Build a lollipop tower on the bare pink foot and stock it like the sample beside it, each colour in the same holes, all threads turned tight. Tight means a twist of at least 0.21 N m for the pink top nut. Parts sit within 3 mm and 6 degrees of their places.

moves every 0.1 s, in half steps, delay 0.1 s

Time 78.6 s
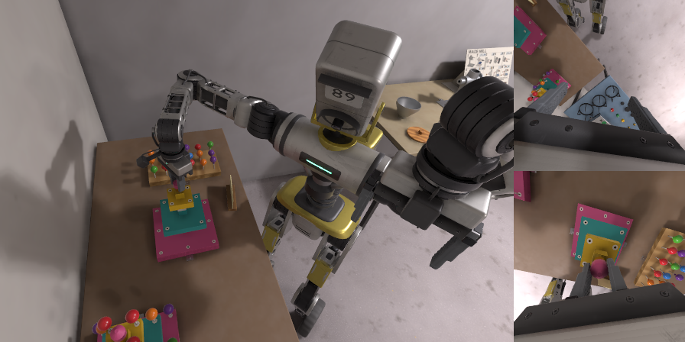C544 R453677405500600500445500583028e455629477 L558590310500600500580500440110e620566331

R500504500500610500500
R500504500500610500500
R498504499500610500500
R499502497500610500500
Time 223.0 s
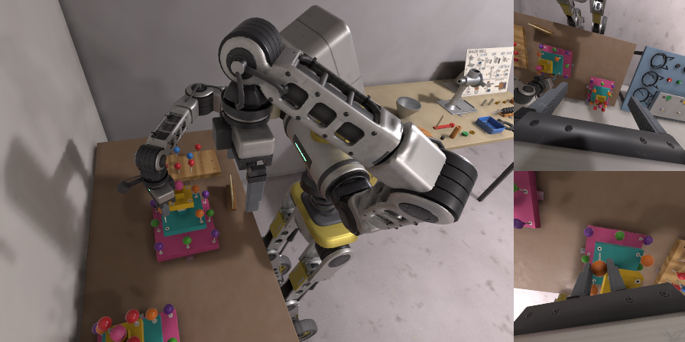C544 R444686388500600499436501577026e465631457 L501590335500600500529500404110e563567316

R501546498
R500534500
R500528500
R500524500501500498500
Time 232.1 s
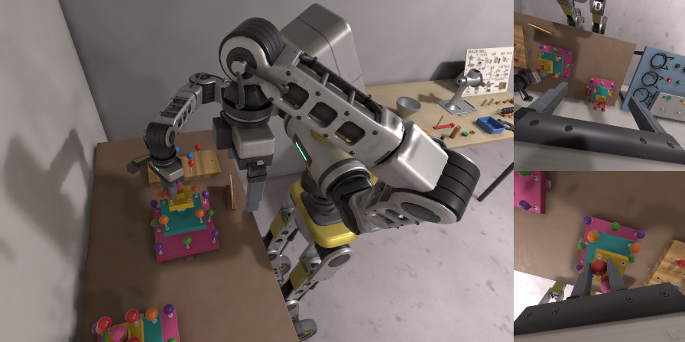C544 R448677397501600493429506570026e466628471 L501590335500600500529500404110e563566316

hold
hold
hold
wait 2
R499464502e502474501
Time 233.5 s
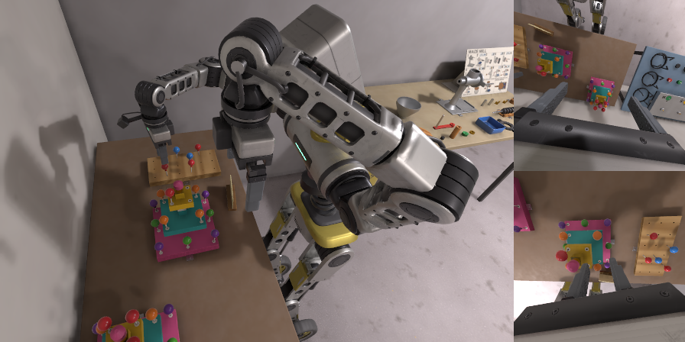C544 R437663428503600494463507592036e473621492 L501590335500600500529500404110e563566316

R470546582502538497500
R472566575504538498500
R475578570505538496500
R476586565505538496500
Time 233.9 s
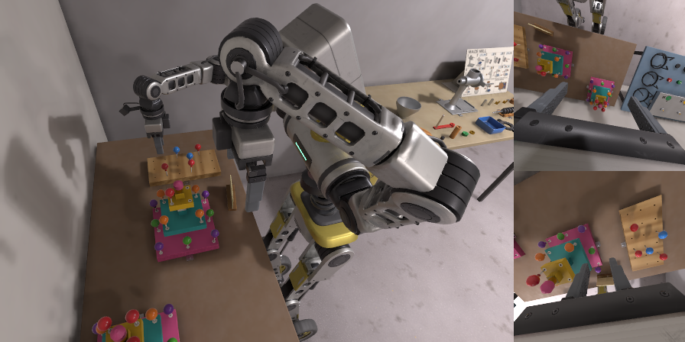C544 R431676445505600495491506599036e477627500 L501590335500600500529500404110e563566316

R477590563502538497500e516524524
R479590564502536497500
R479588564504536498500
R478588562504536498500
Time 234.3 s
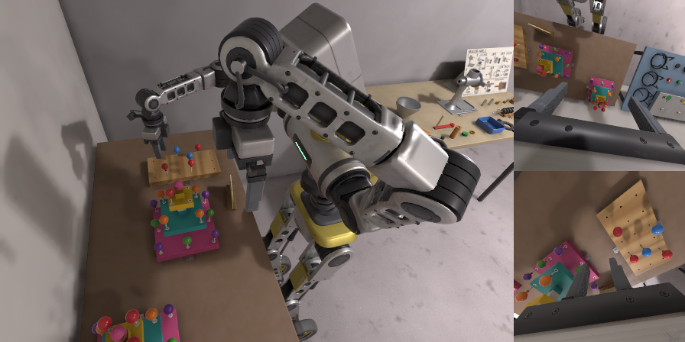C544 R427693457506600495516504599036e480633504 L501590335500600500529500404110e563566316

R478588557504534498500
R487582539503524499500
R497574520503514499500
R501564506
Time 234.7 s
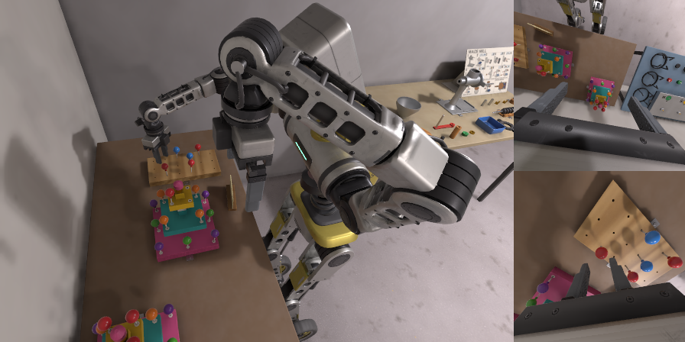C544 R423712467507600496537501593036e480640504 L501590335500600500529500404110e563566316

R503554499
R501532498
hold
R500500500
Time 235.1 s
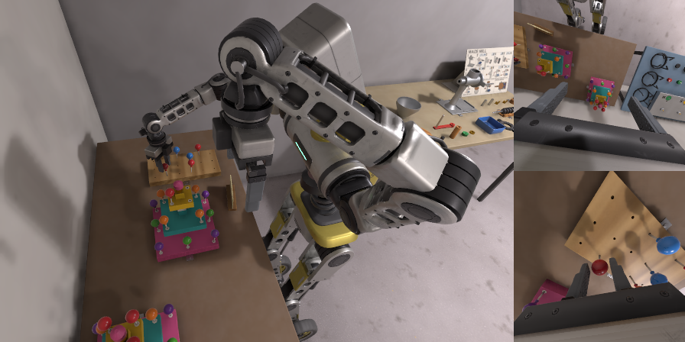C544 R424721468507600497538500593036e480643502 L501590335500600500529500404110e563566316

hold
R500500500500500500487
hold
hold
hold
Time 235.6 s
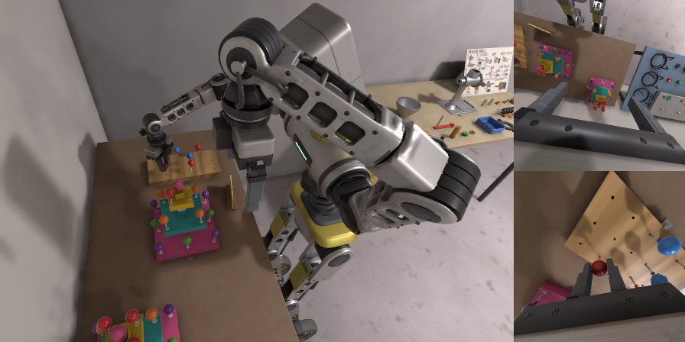C544 R424721468507600497538500593026e480643502 L501590335500600500529500404110e563566316

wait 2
R497468501e501482506
R497436498e503470511
R503420483499504502500e501466513
R513420461502508501500
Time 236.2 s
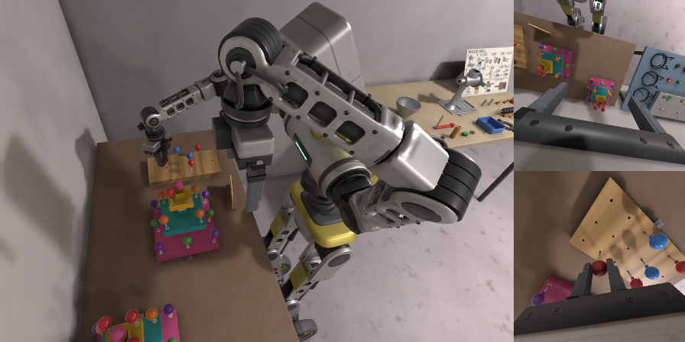C544 R424710466506600496539501592026e480638504 L501590335500600500529500404110e563566316

R520424442502512501500
R527430427502514501500
R527432423502514501500
R527432423502514501500
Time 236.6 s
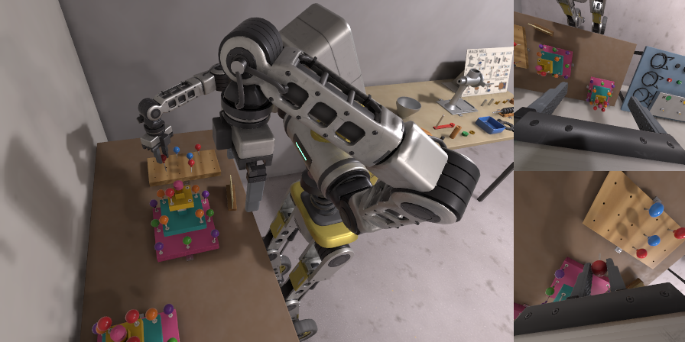C544 R429694452505600497548500588026e479633502 L501590335500600500529500404110e563566316

R528432421502516501500e481472474
R530434422502516501500e479470466
R528434421502514501500e478472460
R527432423502514501500e476472452
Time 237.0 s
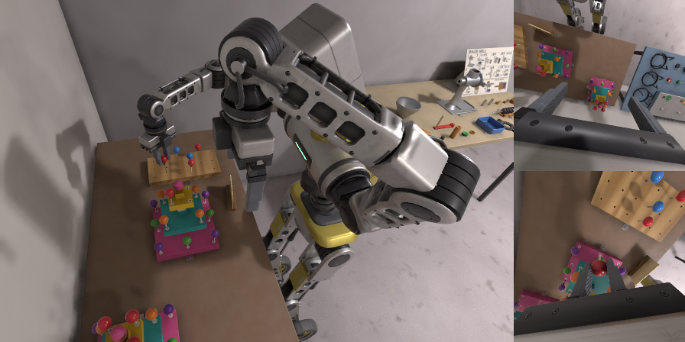C544 R435679434503600498557500582026e474627495 L501590335500600500529500404110e563566316

R527432423502516501500e479470451
R527432423501516503500e481466448
R529432424501514503500
R527442427502514501500
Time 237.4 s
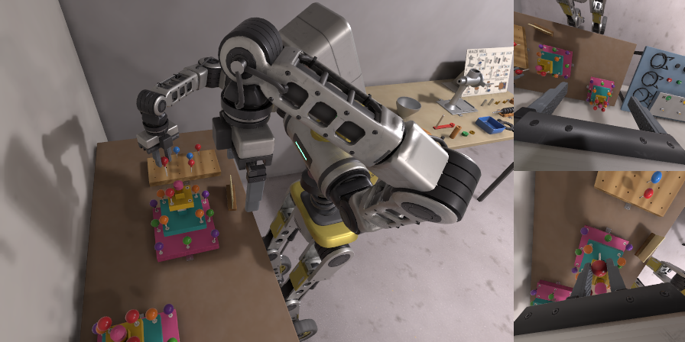C544 R442663416501600499567500574026e470620483 L501590335500600500529500404110e563566316

R520480446502510501500
R511518471502506501500
R504522490
hold
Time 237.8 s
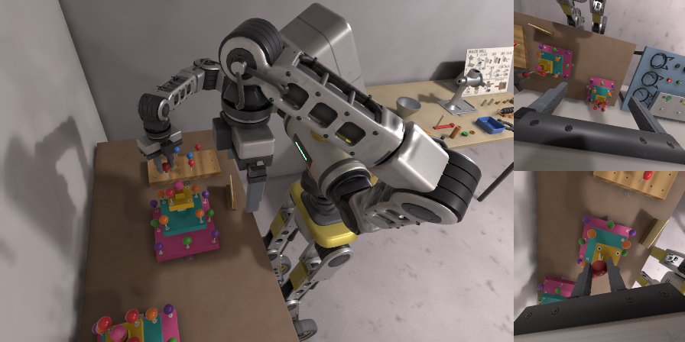C544 R444664410500600500570500571026e468619477 L501590335500600500529500404110e563566316

hold
R500500500
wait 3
R498522499
R498542499
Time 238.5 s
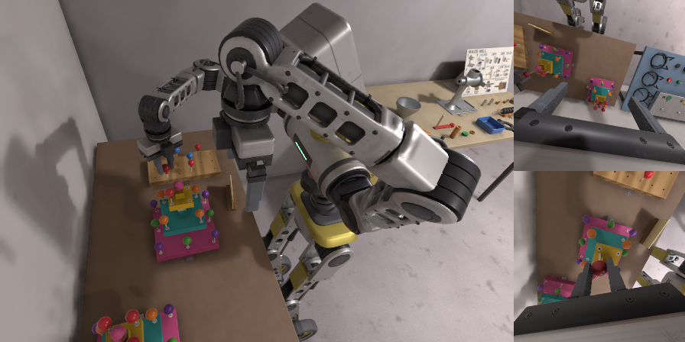C544 R444665410500600500570500571026e468620477 L501590335500600500529500404110e563566316

R500542500
R499532502
R500528500
R500526500497500501500
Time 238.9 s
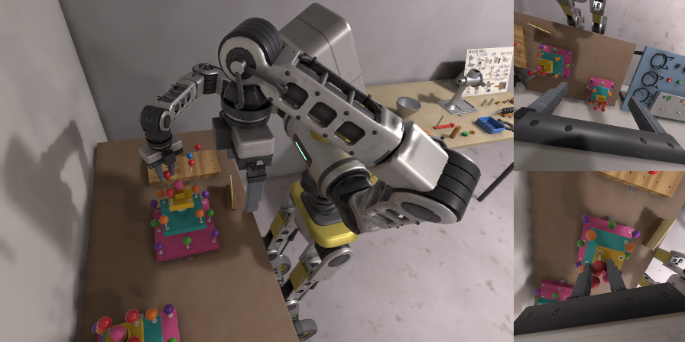C544 R444673410500600500570500571026e468624477 L501590335500600500529500404110e563566316

R499520502494500501500
R501514503491500499500
R501512503491500499500
R501510503492500497500
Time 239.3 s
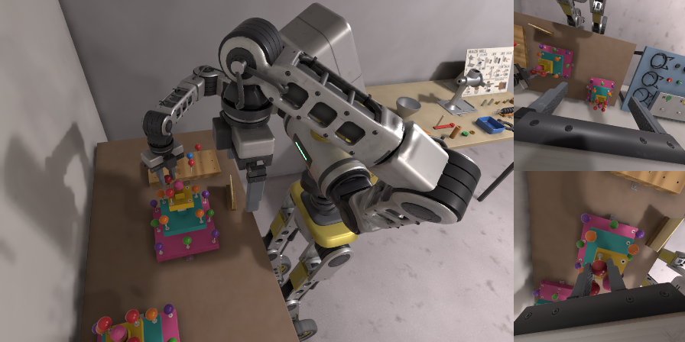C544 R444677410500600495570504571026e468627481 L501590335500600500529500404110e563566316

R499504502496500500500
R500502500
hold
hold
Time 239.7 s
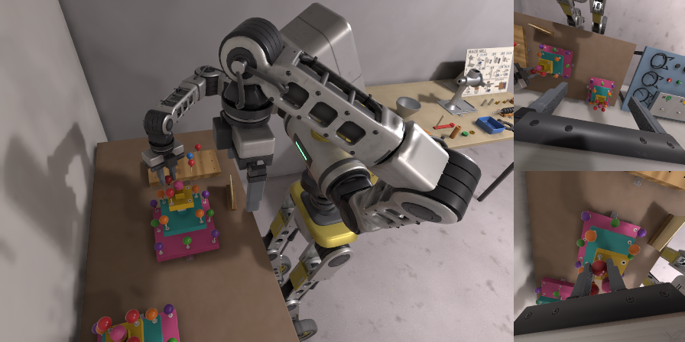C544 R444678410500600493570505571026e469627482 L501590335500600500529500404110e563566316

R500502500500500500510
hold
hold
hold
R500500500
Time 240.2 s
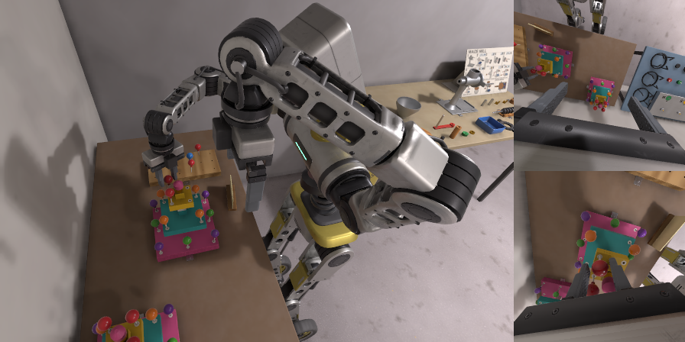C544 R444678410500600493570505571036e469627482 L501590335500600500529500404110e563566316

hold
hold
R499464502e502476501
R496432510
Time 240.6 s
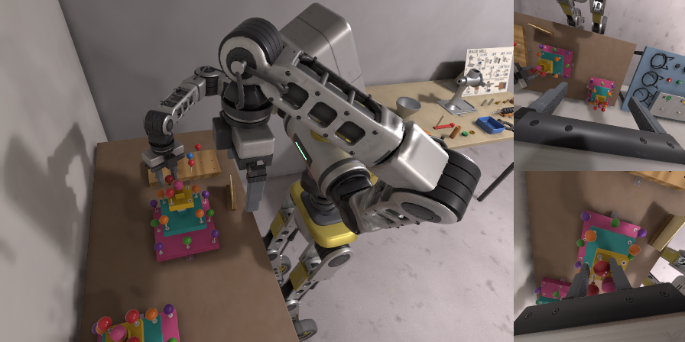C544 R444675411500600493570505571036e469626482 L501590335500600500529500404110e563566316

R484442544500504500500
R472470582500510500500
R464490603500512500500
R466502606500512500500
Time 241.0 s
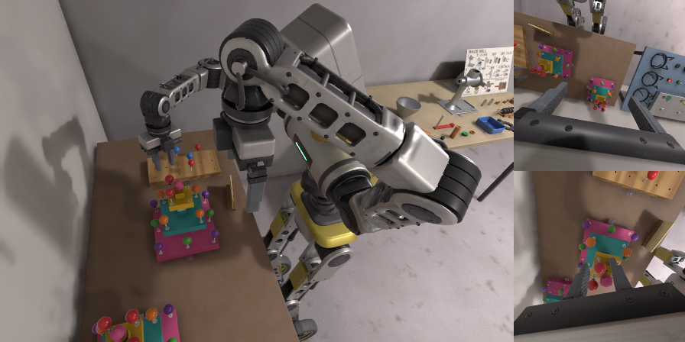C544 R440667423500600493574505568036e473623492 L501590335500600500529500404110e563566316

R474518606500512500500e537510568
R485534604502512501500e541512566
R502554595502514501500e549518569
R518568584500514500500
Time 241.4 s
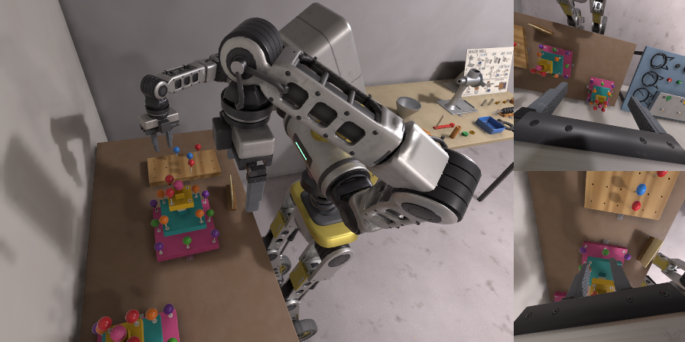C544 R436674448499600493580505559036e482626507 L501590335500600500529500404110e563566316

R527576574500512500500
R534582566500512500500
R535584564501512503500
R535584564501512503500
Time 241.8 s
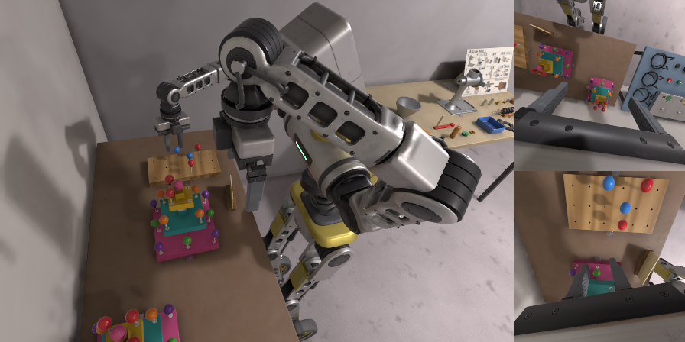C544 R442691463497600493586506551036e494631519 L501590335500600500529500404110e563566316

R536586563500510500500
R533584556500510500500
R522580540500508500500
R512574519
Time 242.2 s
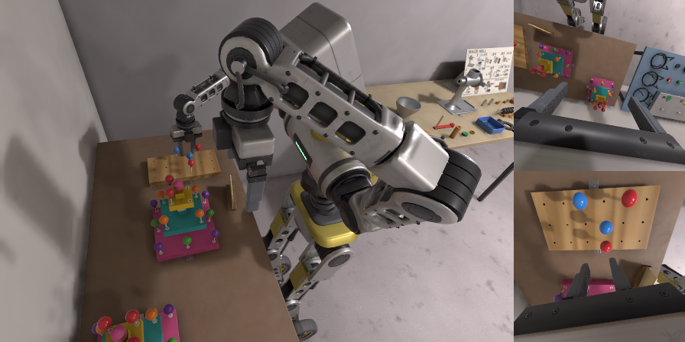C544 R449708474496600493589506545036e503634524 L501590335500600500529500404110e563566316

R504566505
R499554497
R497530498
R498508499
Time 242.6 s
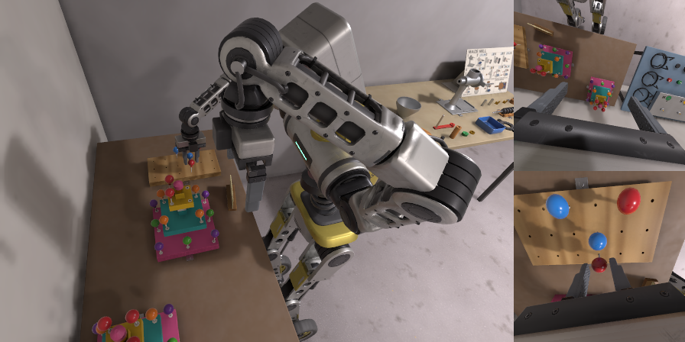C544 R449721475497600493589506545036e500637523 L501590335500600500529500404110e563566316

hold
hold
R500500500500500500487
hold
hold
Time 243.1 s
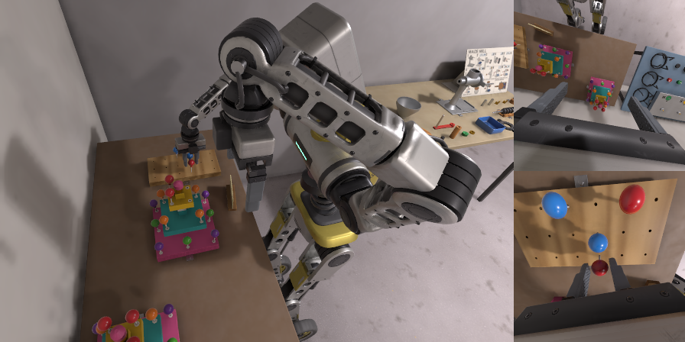C544 R449721475496600493589506545026e500637523 L501590335500600500529500404110e563566316

hold
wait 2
R501468503
R502436501500502500500
R504420482500510500500
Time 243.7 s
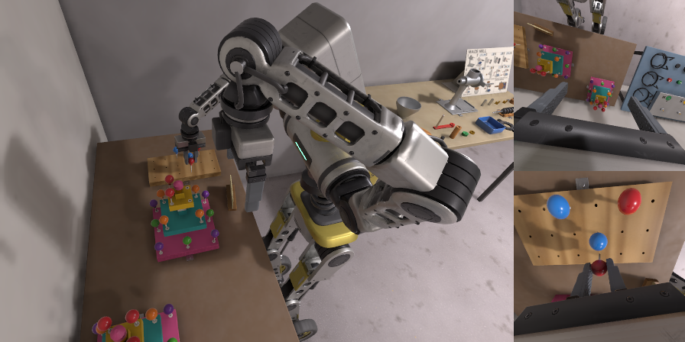C544 R449714476496600493589507544026e502635524 L501590335500600500529500404110e563566316

R508420458501520498500
R509424437500528496500e474488486
R511430422500534496500e458486473
R510432416502536497500
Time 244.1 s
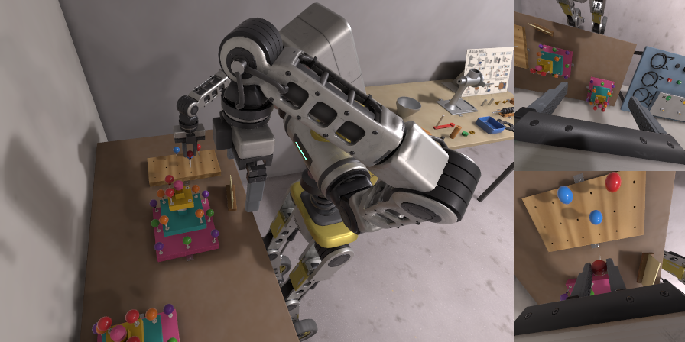C544 R452696461497600495597504522026e498632522 L501590335500600500529500404110e563566316

R510434416502536497500
R510434416500538496500
R513432416500538496500
R512432418502536497500
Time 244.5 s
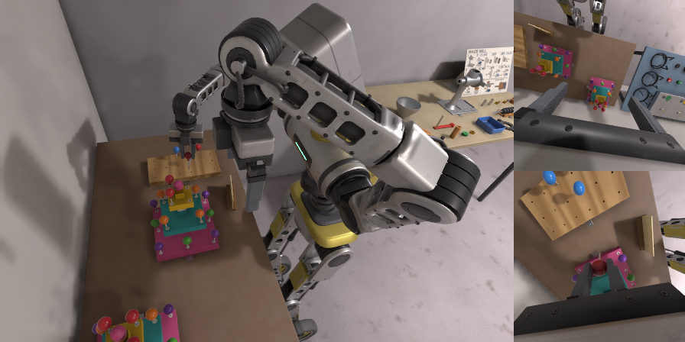C544 R454683445498600496600502498026e486629512 L501590335500600500529500404110e563566316

R510432416502536497500
R510432416502538497500e451466431
R510434416502538497500e455460425
R510434416503536499500
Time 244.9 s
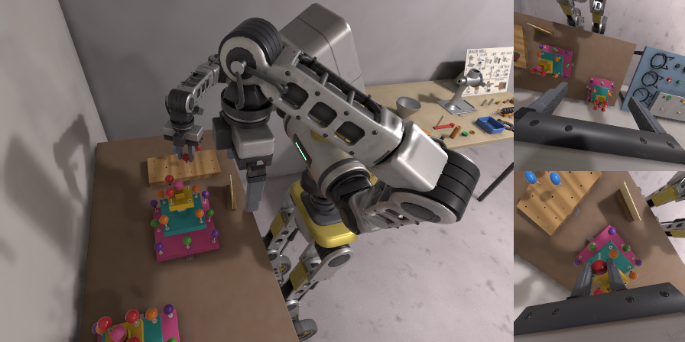C544 R456668427500600499596500471026e475622496 L501590335500600500529500404110e563566316

R509442421503534499500
R506480445501526498500
R504518472498514499500
R502522489
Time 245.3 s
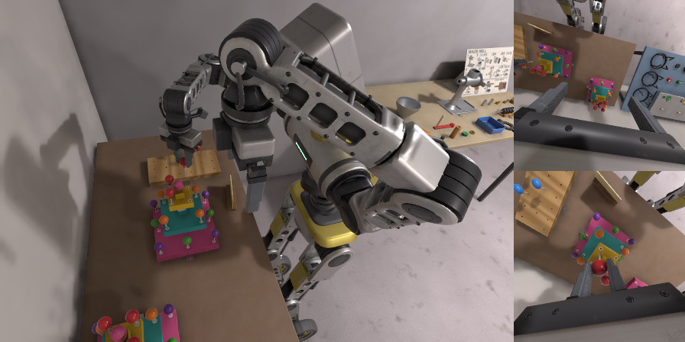C544 R458663414500600500588500453026e470619484 L501590335500600500529500404110e563566316

hold
R500502500500500500500
hold
hold
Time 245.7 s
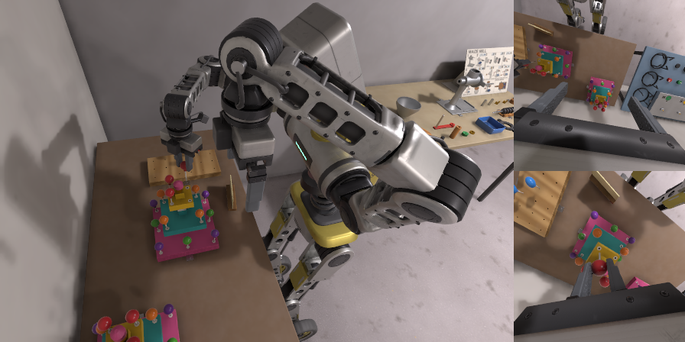C544 R458664414500600500588500453026e470620484 L501590335500600500529500404110e563566316

hold
hold
R500518500
R500536500
R500540500
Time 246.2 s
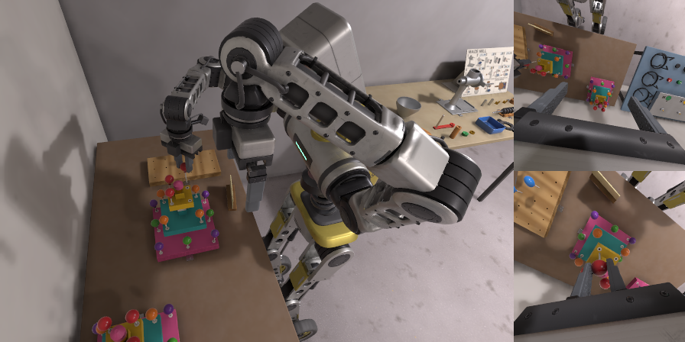C544 R458668414500600500588500453026e470621485 L501590335500600500529500404110e563566316

R499532502
R500526500
R500522500
R500520500497500501500
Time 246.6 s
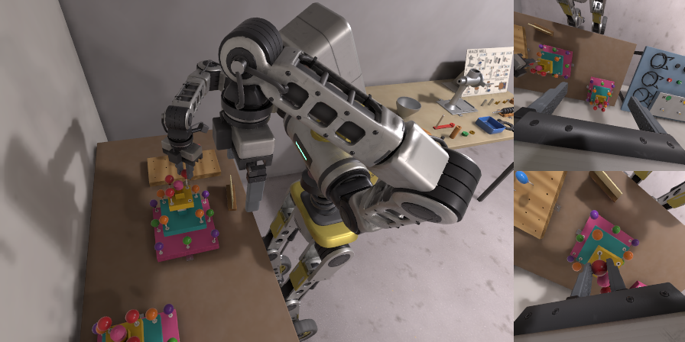C544 R458674414500600500588500453026e470624485 L501590335500600500529500404110e563566316

R499518502496500500500
R500516504493500500500
R501512503493500500500
R500506500496500500500
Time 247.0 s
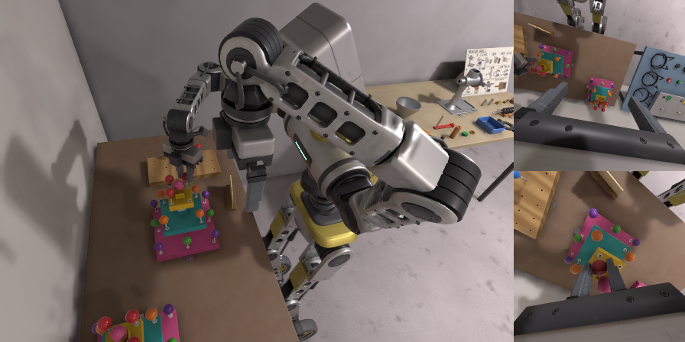C544 R458677414500600495588498453026e471627488 L501590335500600500529500404110e563566316

R500502500
hold
hold
hold
R500502500500500500510
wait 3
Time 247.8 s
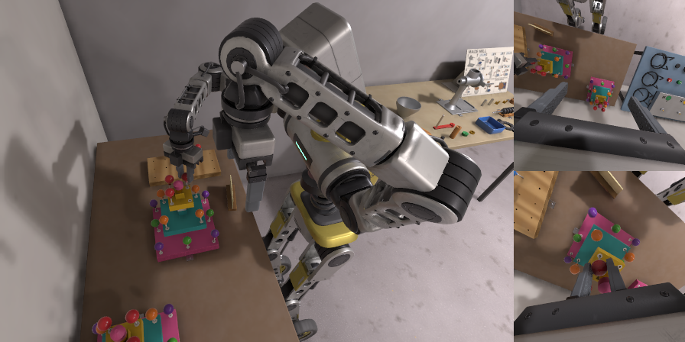C544 R457677415500600494588497453026e471627488 L501590335500600500529500404110e563566316

hold
hold
hold
hold
R500466500e501476498
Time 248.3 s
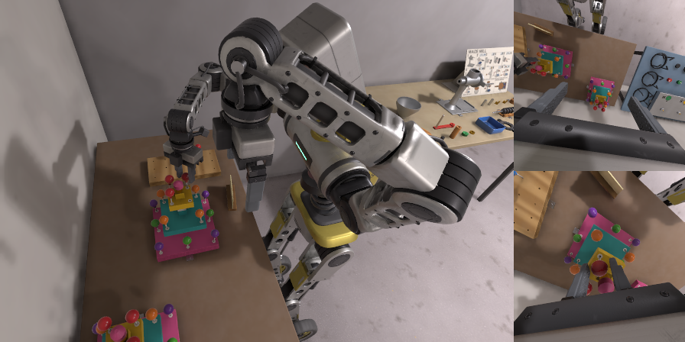C544 R457678415500600495588497453036e471627488 L501590335500600500529500404110e563566316

R498436499500498500500
R494440499500484500500
R490466496500470500500
R488486497501464503500
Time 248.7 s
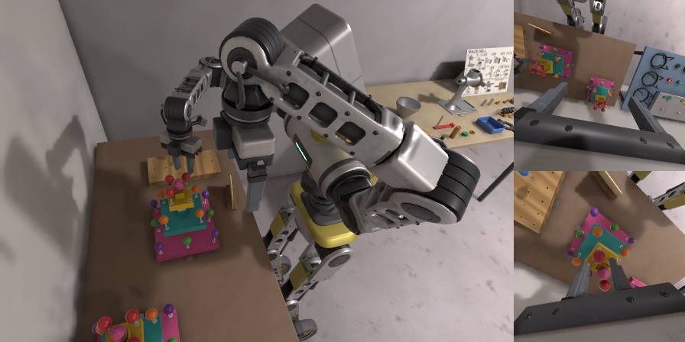C544 R456667414501600494593497464036e471622487 L501590335500600500529500404110e563566316

R488496497500464504500
R488498497501464503500
R488498497501462503500
R486500496501462503500
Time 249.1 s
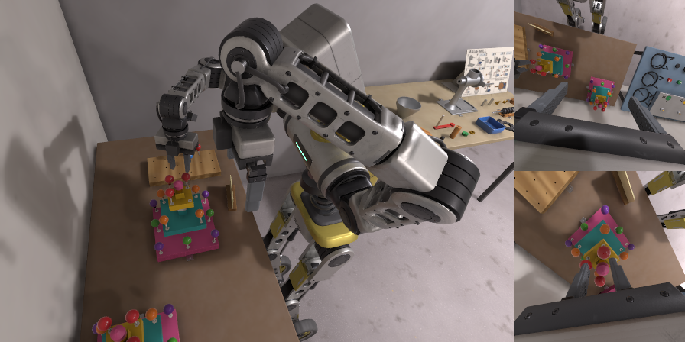C544 R453666413500600495600500495036e470622486 L501590335500600500529500404110e563566316

R486500496501464503500
R488498497501464503500
R488498497501464503500
R488498497501462503500e499494494
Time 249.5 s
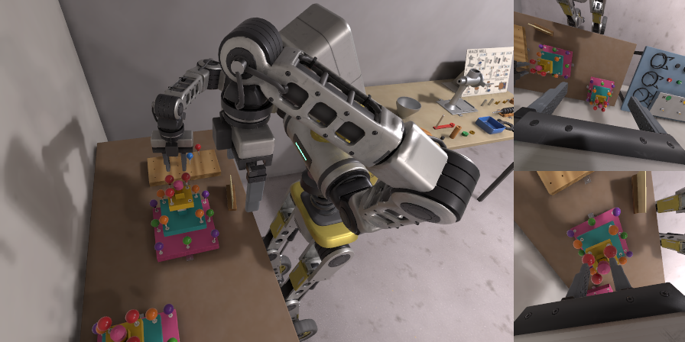C544 R451666413499600495598501519036e470623484 L501590335500600500529500404110e563566316

R486498496501462503500
R486498496500464504500
R489500495501464503500
R488498497501464503500
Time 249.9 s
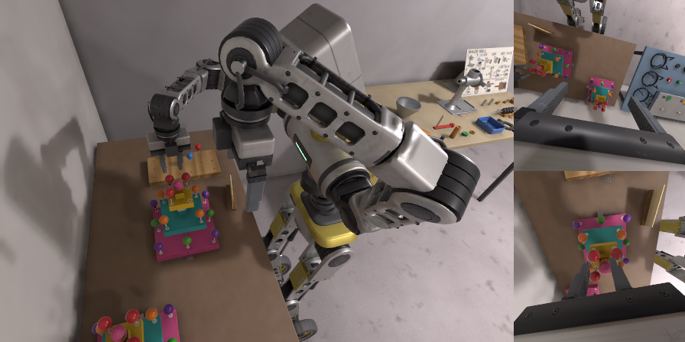C544 R448665412499600495589503545036e469622483 L501590335500600500529500404110e563566316

R488498497501462503500
R488502497501464503500
R488508497501466503500
R492528497499478502500
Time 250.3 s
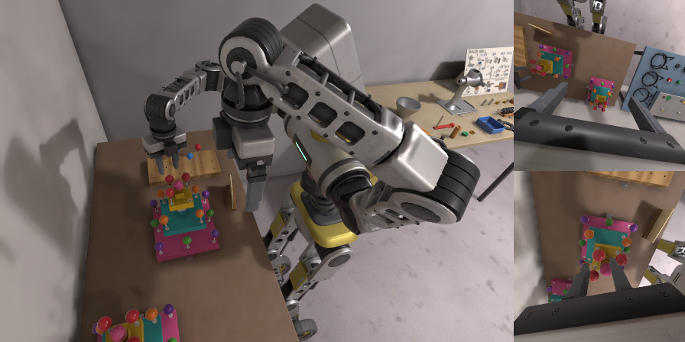C544 R445666411498600495573505568036e469623481 L501590335500600500529500404110e563566316

R497548498500490500500
R500554500
R500548500e501514506
R500528500
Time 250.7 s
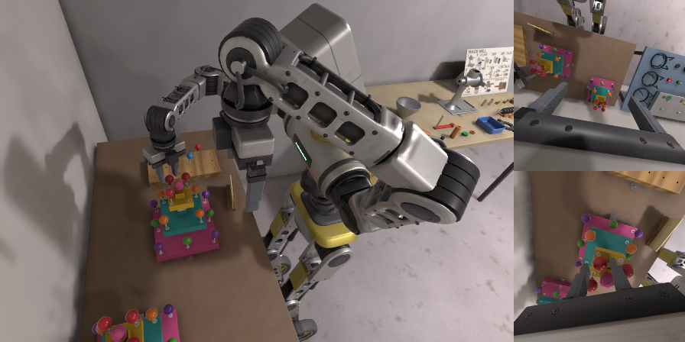C544 R445676411498600495570504571036e469627482 L501590335500600500529500404110e563566316

hold
hold
R500500500500500500487
hold
hold
